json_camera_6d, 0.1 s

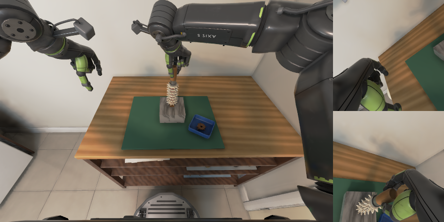R 30 -158 507, 0 66 75, 48 -66 58, 20, tips 14 30 123, 24 67 125, 6 65 124, -9 40 61, -21 40 55. L -241 -106 415, -1 66 75, 0 75 -66, 47, tips 15 -4 123, 15 -89 124, 6 -44 74, -10 -41 66, -22 -39 60. Base. Head 0 49. Camera 1350, 0 -66 -75
{"right": {"position": [0.030, -0.158, 0.507], "rotation": [-0.875, -0.365, 0.317, 0.483, -0.660, 0.575], "gripper": 0.020, "thumb": [0.014, 0.030, 0.123], "index": [0.024, 0.067, 0.125], "middle": [0.006, 0.065, 0.124], "ring": [-0.009, 0.040, 0.061], "little": [-0.021, 0.040, 0.055]}, "left": {"position": [-0.241, -0.106, 0.415], "rotation": [1.000, 0.005, 0.009, 0.002, 0.747, -0.664], "gripper": 0.047, "thumb": [0.015, -0.004, 0.123], "index": [0.015, -0.089, 0.124], "middle": [0.006, -0.044, 0.074], "ring": [-0.010, -0.041, 0.066], "little": [-0.022, -0.039, 0.060]}, "base": [0.000, 0.000, 0.000], "head": [-0.002, 0.849]}

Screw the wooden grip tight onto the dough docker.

{"right": {"position": [0.030, -0.158, 0.508], "rotation": [-0.825, -0.425, 0.372, 0.565, -0.622, 0.542], "gripper": 0.005, "thumb": [0.018, 0.058, 0.112], "index": [0.022, 0.050, 0.120], "middle": [0.006, 0.053, 0.120], "ring": [-0.009, 0.040, 0.058], "little": [-0.021, 0.040, 0.053]}, "left": {"position": [-0.241, -0.107, 0.415], "rotation": [1.000, 0.006, 0.009, 0.002, 0.747, -0.665], "gripper": 0.047, "thumb": [0.015, -0.004, 0.123], "index": [0.015, -0.089, 0.124], "middle": [0.006, -0.044, 0.074], "ring": [-0.010, -0.041, 0.066], "little": [-0.021, -0.039, 0.060]}, "base": [0.000, 0.000, 0.000], "head": [0.000, 0.847]}
